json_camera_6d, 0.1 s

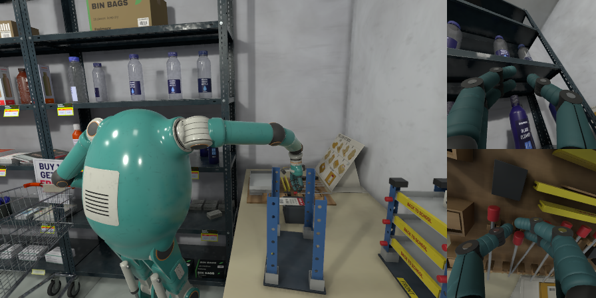R 394 215 1328, 12 95 30, -18 -28 94, 8, tips 0 -20 144, 12 -1 139, -12 11 144. L -395 -55 1347, 44 -89 13, 83 34 -44, 15, tips 0 17 145, 12 -15 146, -12 -15 146. Base. Camera 539, -3 -98 -21
{"right": {"position": [0.394, 0.215, 1.328], "rotation": [-0.975, 0.173, -0.139, -0.183, -0.275, 0.944], "gripper": 0.008, "thumb": [0.000, -0.020, 0.144], "index": [0.012, -0.001, 0.139], "middle": [-0.012, 0.011, 0.144]}, "left": {"position": [-0.395, -0.055, 1.347], "rotation": [-0.345, -0.298, -0.890, 0.831, 0.344, -0.438], "gripper": 0.015, "thumb": [0.000, 0.017, 0.145], "index": [0.012, -0.015, 0.146], "middle": [-0.012, -0.015, 0.146]}, "base": [0.000, 0.000, 0.000]}

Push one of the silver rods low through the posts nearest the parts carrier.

{"right": {"position": [0.392, 0.205, 1.328], "rotation": [-0.975, 0.163, -0.149, -0.191, -0.281, 0.941], "gripper": 0.010, "thumb": [0.000, -0.019, 0.143], "index": [0.012, -0.001, 0.139], "middle": [-0.012, 0.020, 0.147]}, "left": {"position": [-0.394, -0.055, 1.348], "rotation": [-0.345, -0.299, -0.890, 0.831, 0.344, -0.438], "gripper": 0.015, "thumb": [0.000, 0.017, 0.145], "index": [0.012, -0.016, 0.146], "middle": [-0.012, -0.016, 0.146]}, "base": [0.000, 0.000, 0.000]}
